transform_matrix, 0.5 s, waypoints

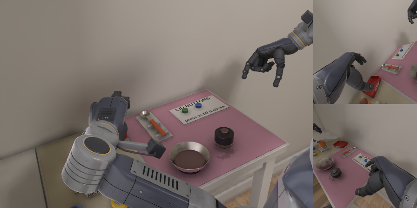R 427 -239 969, -7 57 -82, 99 13 0, 55, tips 15 -1 124, 15 94 125, 6 44 74, -10 40 66, -21 39 60. L 541 191 985, 49 -41 -77, -53 56 -64, 72, tips 15 -3 124, 23 -90 125, 6 -91 125, -10 -40 66, -22 -39 59. Base. Camera 87 460 1358, 65 -54 -53, -67 -73 -7
right matrix: -0.111 0.991 -0.072 0.427 0.813 0.132 0.567 -0.239 0.572 0.004 -0.820 0.969; gripper: 0.055; thumb: 0.015 -0.001 0.124; index: 0.015 0.094 0.125; middle: 0.006 0.044 0.074; ring: -0.010 0.040 0.066; little: -0.021 0.039 0.060
left matrix: -0.694 -0.526 0.491 0.541 -0.717 0.561 -0.413 0.191 -0.058 -0.640 -0.767 0.985; gripper: 0.072; thumb: 0.015 -0.003 0.124; index: 0.023 -0.090 0.125; middle: 0.006 -0.091 0.125; ring: -0.010 -0.040 0.066; little: -0.022 -0.039 0.059
base: 0.000 0.000 0.000

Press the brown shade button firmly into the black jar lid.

done
